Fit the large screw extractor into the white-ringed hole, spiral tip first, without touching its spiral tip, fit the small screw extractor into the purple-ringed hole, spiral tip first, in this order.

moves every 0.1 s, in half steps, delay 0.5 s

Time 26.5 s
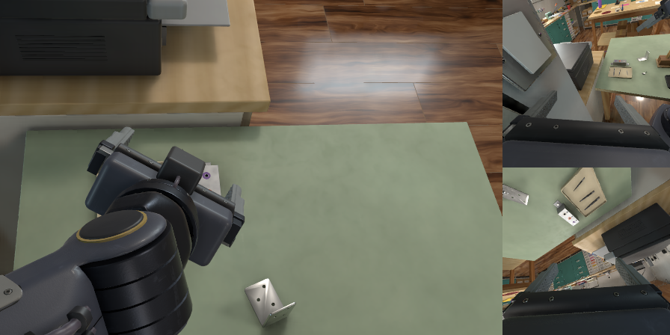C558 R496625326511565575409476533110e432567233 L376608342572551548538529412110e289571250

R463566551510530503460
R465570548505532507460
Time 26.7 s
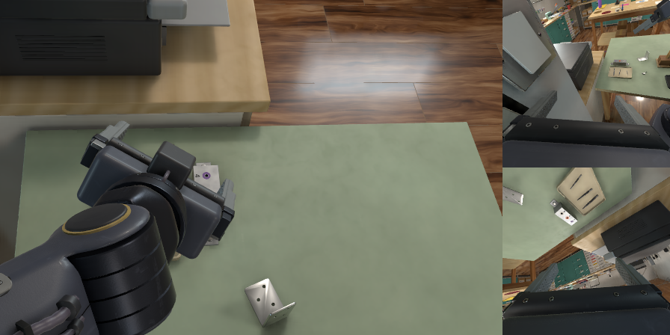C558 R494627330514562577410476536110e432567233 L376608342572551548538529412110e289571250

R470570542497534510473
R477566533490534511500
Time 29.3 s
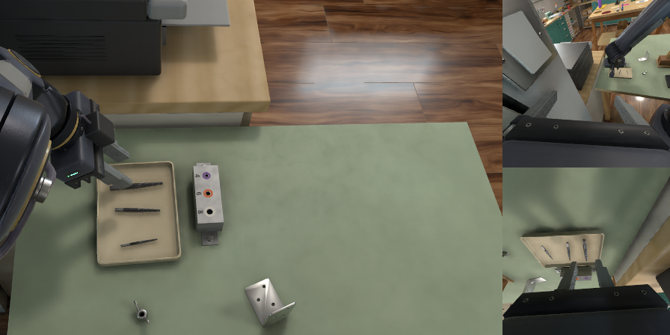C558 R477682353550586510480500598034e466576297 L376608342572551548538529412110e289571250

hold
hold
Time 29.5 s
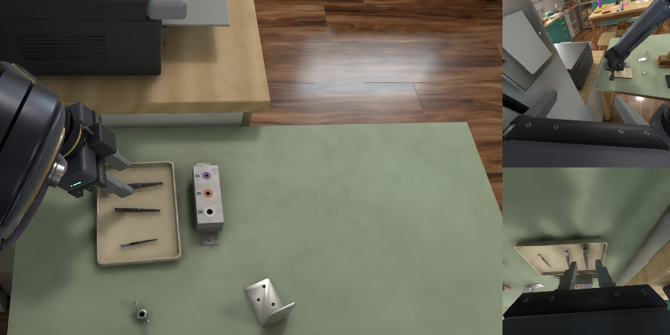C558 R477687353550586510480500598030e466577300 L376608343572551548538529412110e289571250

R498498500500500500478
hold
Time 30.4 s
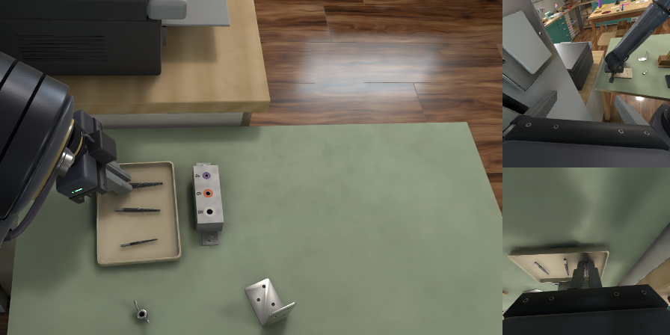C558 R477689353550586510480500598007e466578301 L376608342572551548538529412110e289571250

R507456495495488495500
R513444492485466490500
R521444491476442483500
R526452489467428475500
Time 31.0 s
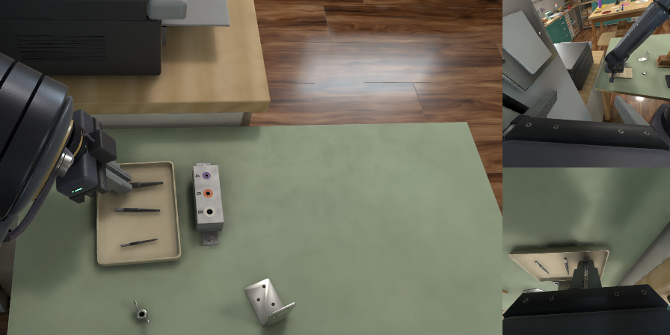C558 R477686353551585511477501597007e466576298 L376608343572551548538529412110e289571250

R526472487456424466500
R526476489455426463500
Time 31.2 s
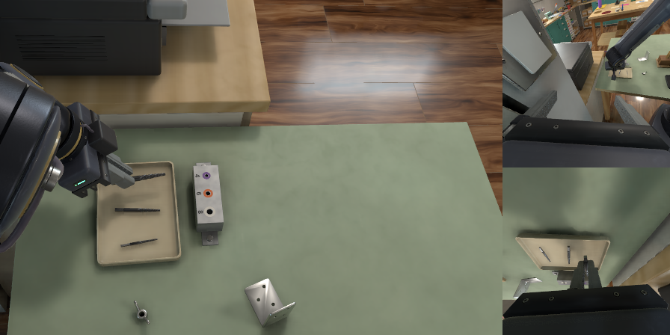C558 R479680352553584513462509592007e465573292 L376608342572551548538529412110e289571250

R526476487453426463500
R524480489451428461500
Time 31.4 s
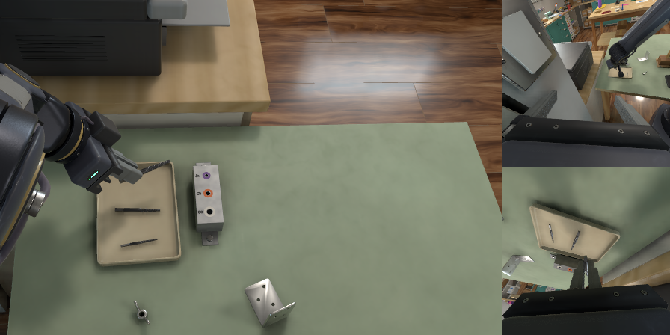C558 R482675351557580518440525576007e464571288 L376608342572551548538529412110e289571250

R526482489449430459500
R526484487447432458500
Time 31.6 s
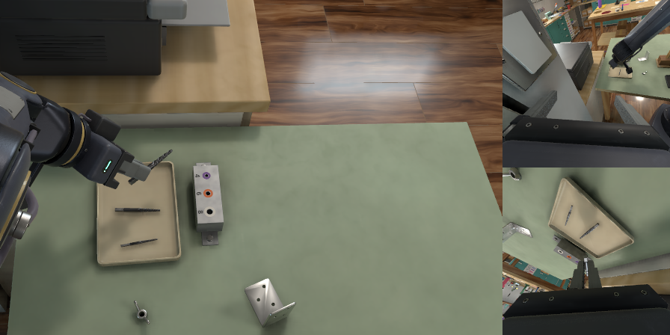C558 R485672350561576523426544551007e463570284 L376608342572551548538529412110e289571250

R524486487447436458500
R526488487444436456500
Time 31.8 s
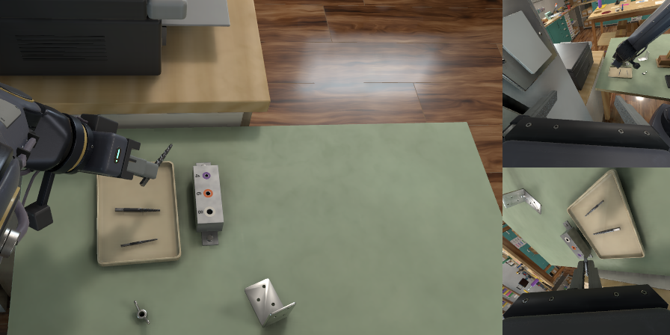C558 R488670349564572528423561520007e463569281 L376608342572551548538529412110e289571250

R526490487444438456500
R526490487442440456500
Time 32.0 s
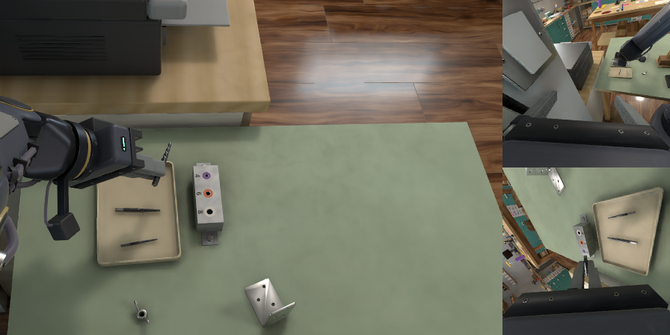C558 R490668348566568532432573488007e462568279 L376608342572551548538529412110e289571250

R526494487442440454500
R526496489442442454500
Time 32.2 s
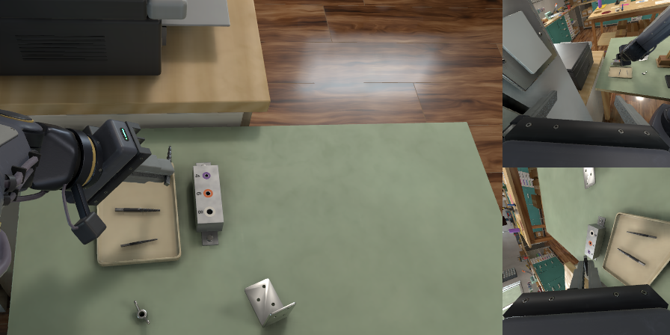C558 R493666347568564536451576458007e462568277 L376608342572551548538529412110e289571250

R526500487442444454500
R526506487446450456500
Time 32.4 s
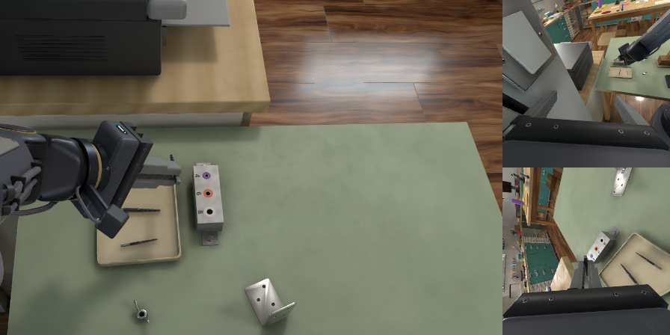C558 R496665346570560539476571434007e461567275 L376608342572551548538529412110e289571250

R526512489455458463500
R521518495471474476500
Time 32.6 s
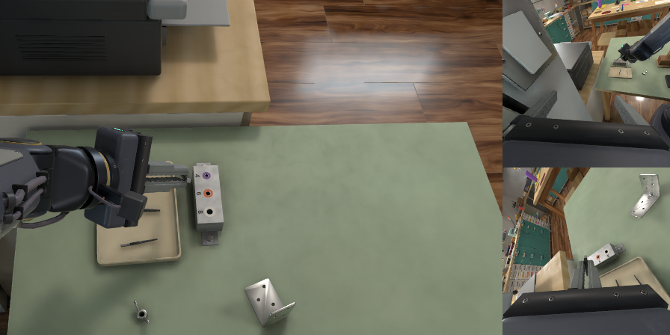C558 R499664345570557542504556418007e461567274 L376608342572551548538529412110e289571250

R515522496486488488500
R508514497495496495500
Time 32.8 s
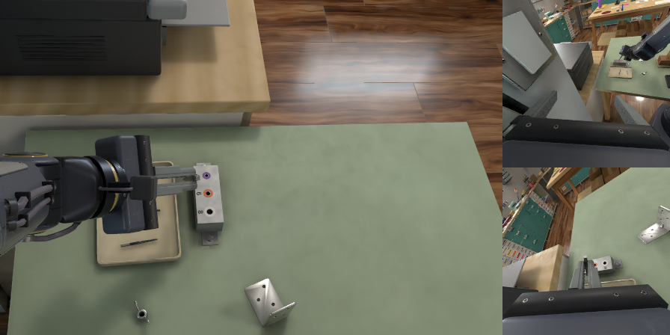C558 R502664344570554546531534411007e461567273 L376608342572551548538529412110e289571250

R502504498
hold
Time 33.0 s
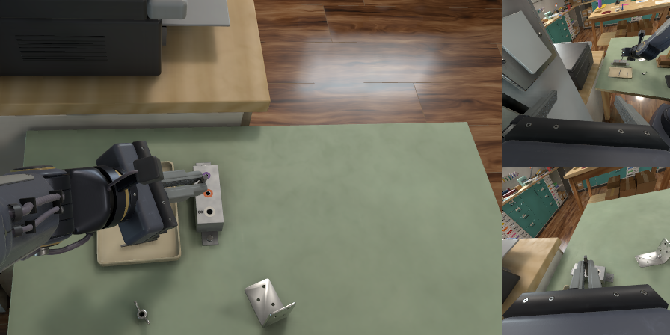C558 R505665342570552548551511414007e462568274 L376608342572551548538529412110e289571250

hold
hold
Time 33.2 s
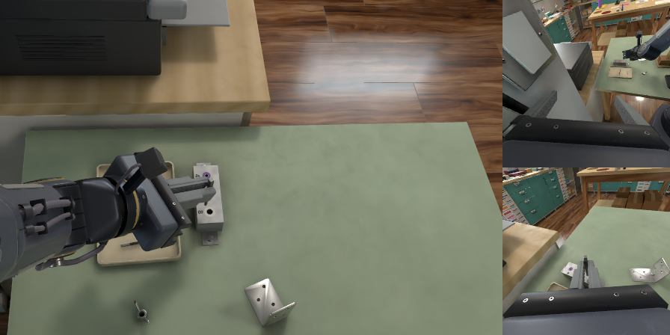C558 R507667342570551549558499418007e463569277 L376608342572551548538529412110e289571250

R498504500
R500508500500500502500
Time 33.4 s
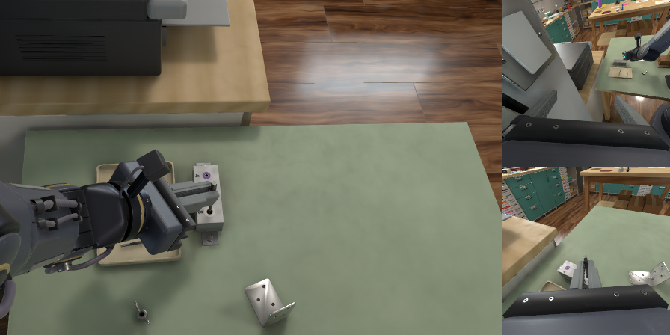C558 R508669342570551549559497419007e464569278 L376608342572551548538529412110e289571250

R500512498
R500514498
R498518498
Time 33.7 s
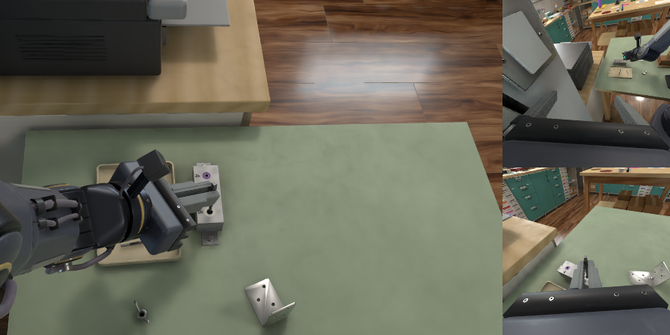C558 R508669342570551549558497419007e464569278 L376608342572551548538529412110e289571250

R498520498
R498516498
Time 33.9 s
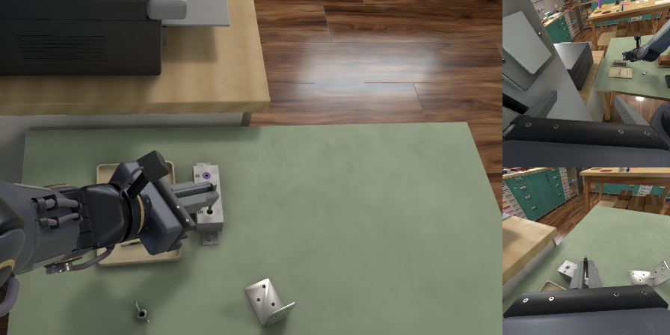C558 R508670342570552549559498419007e464569279 L376608342572551548538529412110e289571250

R500514498
R500510500
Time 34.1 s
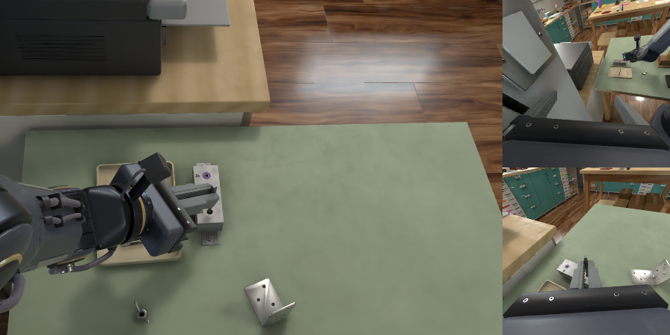C558 R508672342570552549559498419007e465570280 L376608342572551548538529412110e289571250

R500508500
hold
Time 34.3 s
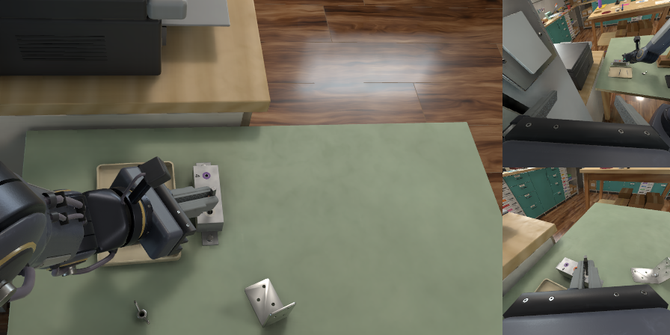C558 R507674342570552549559498419007e467571283 L376608342572551548538529412110e289571250

R498500498
hold
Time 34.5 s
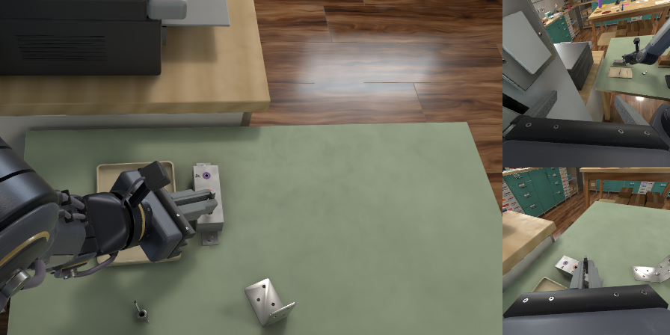C558 R508676342570552549559498419007e467572284 L376608342572551548538529412110e289571250

hold
hold
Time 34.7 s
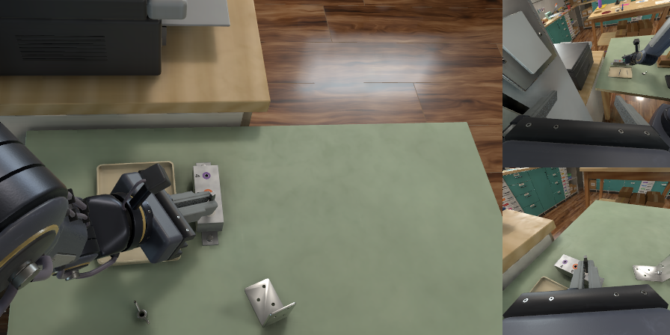C558 R508677342570552549559498419007e468573286 L376608342572551548538529412110e289571250

hold
hold
hold
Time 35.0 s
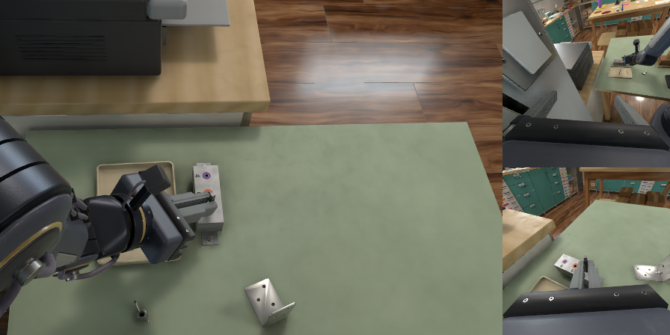C558 R507677342570552549558498419007e468573286 L376608342572551548538529412110e289571250

hold
R498500498500500500515
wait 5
R500498500
hold
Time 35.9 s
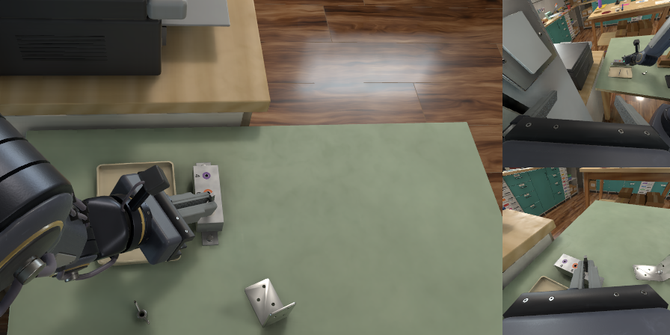C558 R507677342570552549558498419007e468573286 L376608342572551548538529412110e289571250

hold
hold
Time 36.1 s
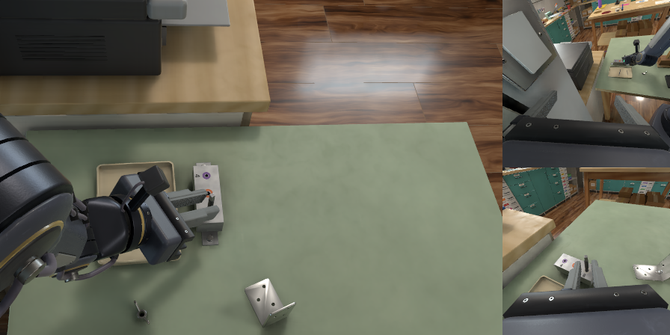C558 R507677342570552549558498419022e468573286 L376608342572551548538529412110e289571250

hold
hold
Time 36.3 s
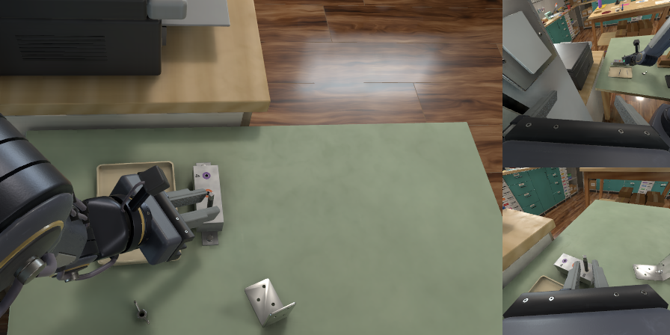C558 R507677342570552549558498419022e468573286 L376608342572551548538529412110e289571250

hold
hold
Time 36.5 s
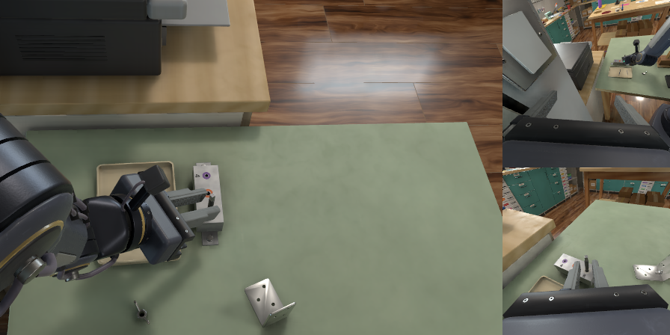C558 R507677342570552549558498419022e468573286 L376608342572551548538529412110e289571250

hold
R487488490
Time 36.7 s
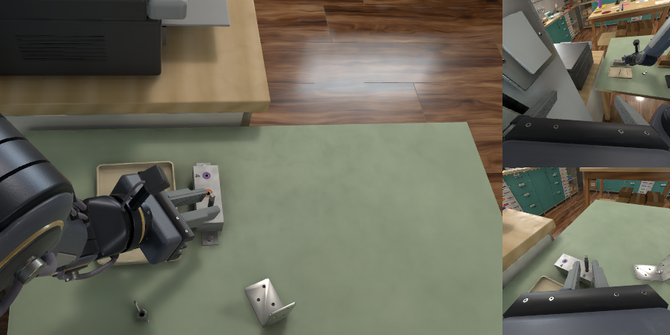C558 R507677342570552549558498419022e468573286 L376608342572551548538529412110e289571250

R472478482503502505500
R459472474516516514500
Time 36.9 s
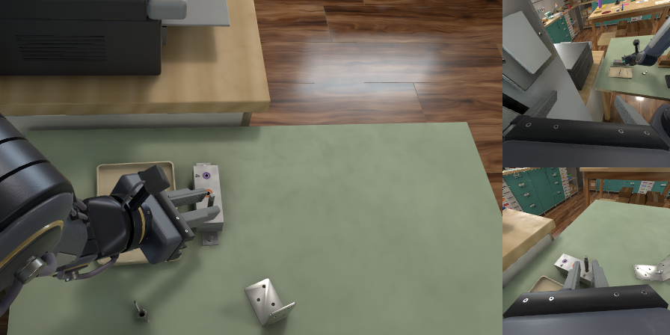C558 R507677342570552549558498419022e468573286 L376608342572551548538529412110e289571250

R457474472531532526500
R459480476543548538500
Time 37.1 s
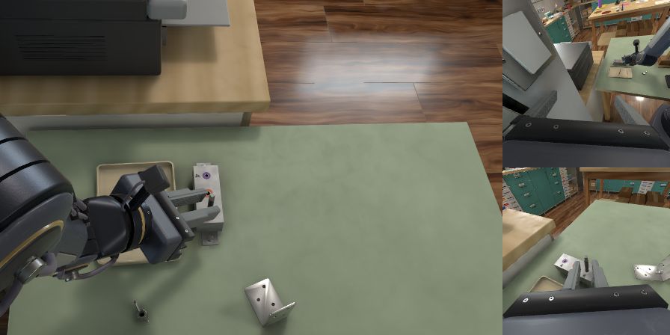C558 R507677342570552549558498419022e468573286 L376608342572551548538529412110e289571250

R466488481550556545500
R472494486554560546500
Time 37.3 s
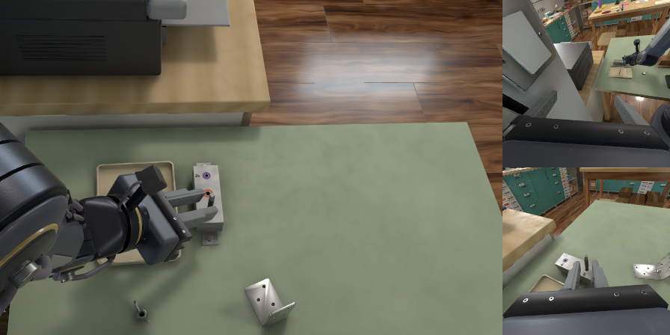C558 R505675340570552549558499419022e466571283 L376608342572551548538529412110e289571250

R474498486554564544500
R477500489554566544500
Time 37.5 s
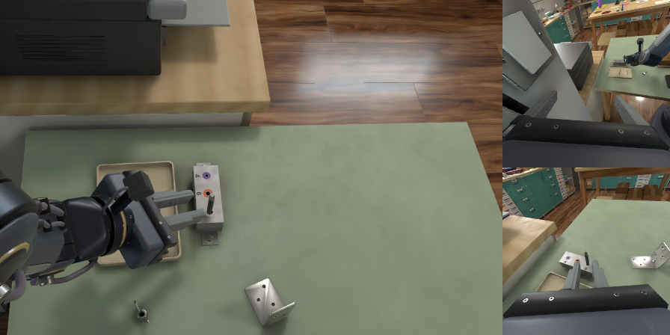C558 R500672337570554547548513413022e464569278 L376608342572551548538529412110e289571250

R479502491555564542500
R481502491555566540500
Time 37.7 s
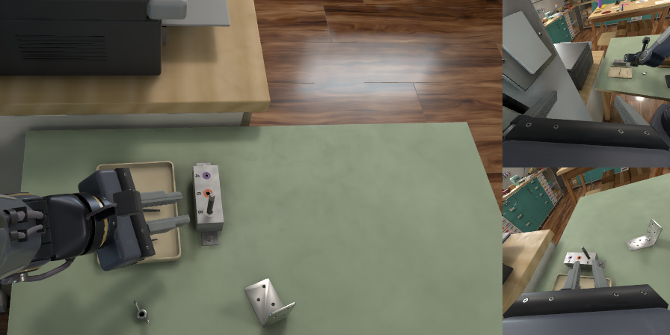C558 R496671335570557543525536410022e462568275 L376608342572551548538529412110e289571250

R483504494553568538500
R483506494553570538500
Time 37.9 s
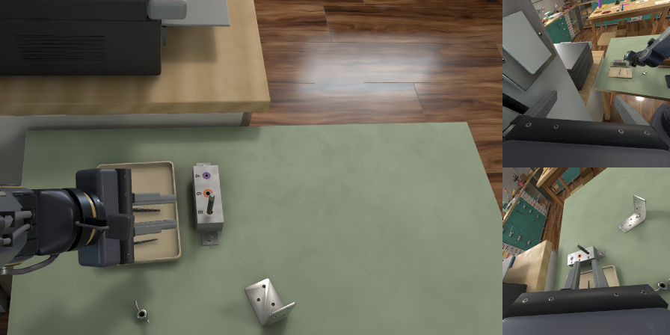C558 R493670334570561538496556417022e461567273 L376608342572551548538529412110e289571250

R483508494552570535500
R485506494552570533500
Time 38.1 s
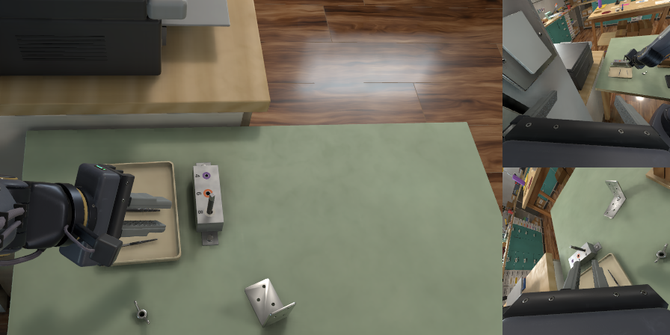C558 R491671333568565534468568435022e460567272 L376608342572551548538529412110e289571250

R484508496550572533500
R484510496550574533500
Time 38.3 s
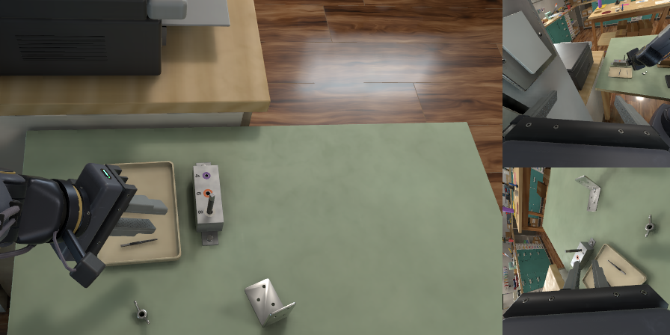C558 R489671332566569529439572468022e460567272 L376608342572551548538529412110e289571250

R486512496548574531500
R486516496548576531500
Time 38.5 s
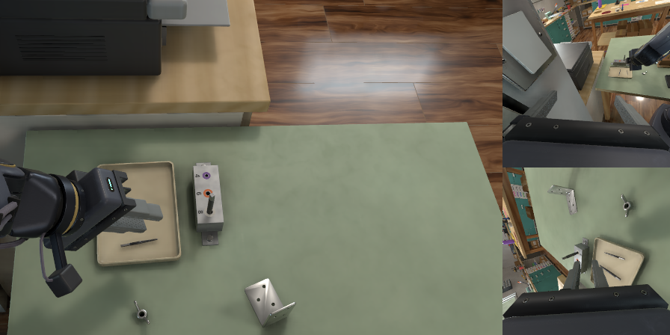C558 R487672332565572526428569491022e460567272 L376608342572551548538529412110e289571250

R484518496544576530500
R486518496539570528500
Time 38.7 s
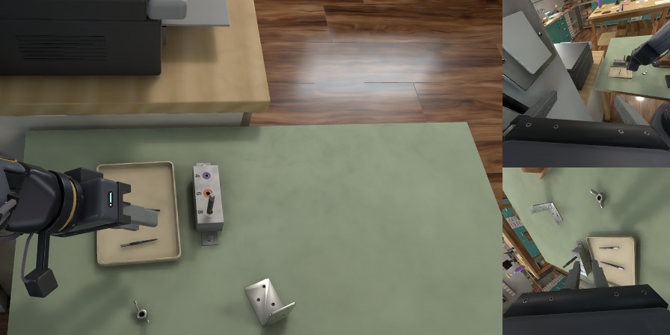C558 R486673331562575523422557524022e460567272 L376608342572551548538529412110e289571250

R490520499533560523500
R492522497522544515500
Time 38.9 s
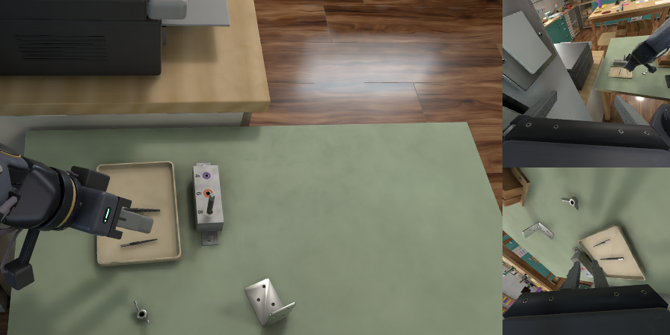C558 R484674331559578520427541554022e460567272 L376608342572551548538529412110e289571250

R496520497513528510500
R498512500507514505500
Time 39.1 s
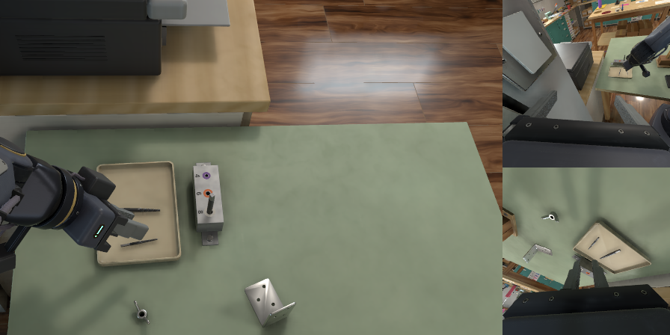C558 R483676331555582517442522578022e460567273 L376608342572551548538529412110e289571250

hold
hold
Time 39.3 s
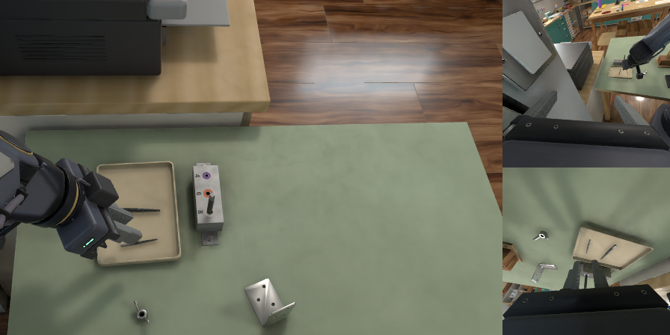C558 R481679331551584515460507592022e461567275 L376608342572551548538529412110e289571250

hold
R500516498
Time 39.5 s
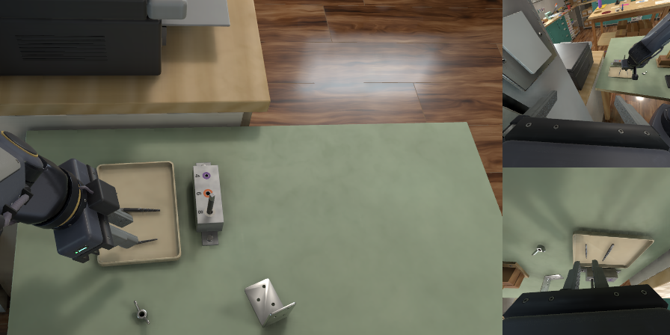C558 R481681330550586514471501596022e462568277 L376608342572551548538529412110e289571250

R500532498e519516535
R500534500
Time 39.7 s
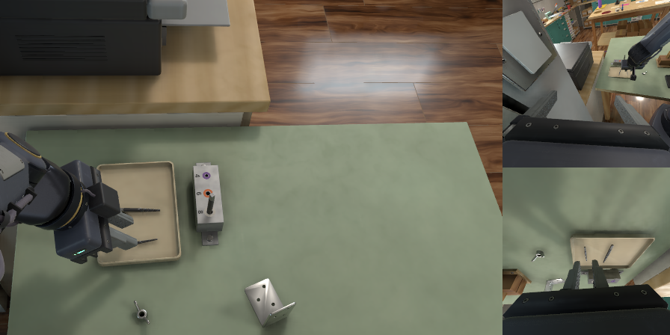C558 R481682331549586514473500596022e462568277 L376608342572551548538529412110e289571250

R500526500
R498516498
R498508498
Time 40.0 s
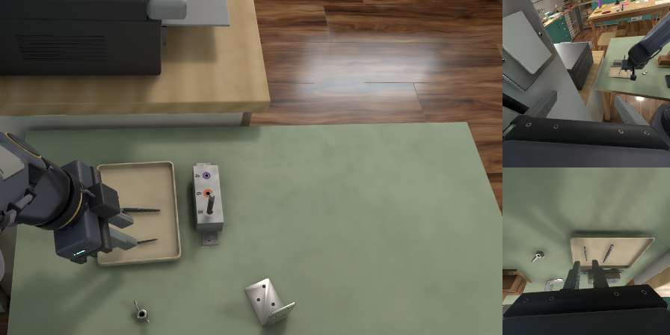C558 R481682331549586514473499596022e462568279 L376608342572551548538529412110e289571250

R500502498
hold
